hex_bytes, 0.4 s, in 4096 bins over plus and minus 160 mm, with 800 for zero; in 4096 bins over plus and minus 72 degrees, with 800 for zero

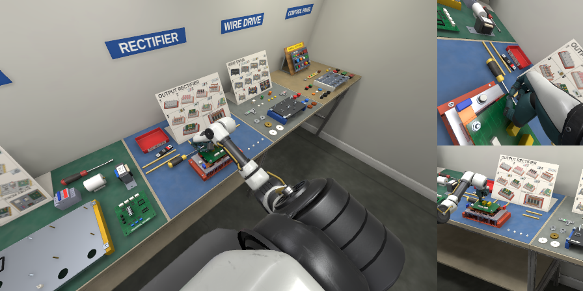R -91 616 516, -7 100 3, -93 -8 36, 1, tips 18 35 106, 19 57 108, 7 43 66, -10 40 59, -21 40 53. Base. Head -39 48. Camera 698, 0 75 67, 100 0 0

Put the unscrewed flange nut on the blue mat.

80C8167FA7F9820670FFF80080080080080080080180D7FB80180C8027FB80D7FD800800800800800
